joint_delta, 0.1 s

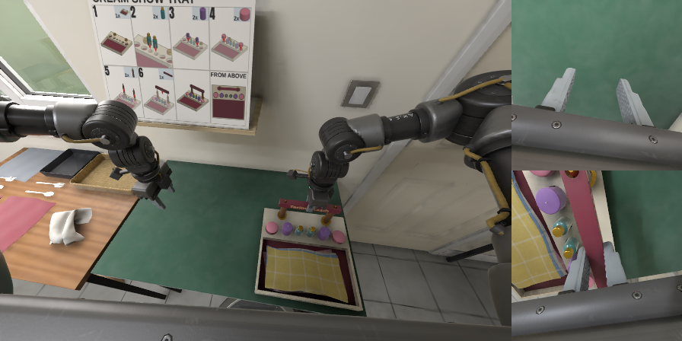R joints 101 24 -115 119 -68 -1 98, 440 -170 915, 0 0 -100, 100 -9 0, 19. L joints 108 48 -117 126 -72 2 69, 424 322 952, 0 0 -100, 99 -10 0, 55. Torso joints 751. Base. Head 3 49. Camera 128 4 1445, 66 3 -75, 5 -100 0

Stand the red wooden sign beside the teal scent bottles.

R490498495491502493493481 L500498500496500502498500 B500500500
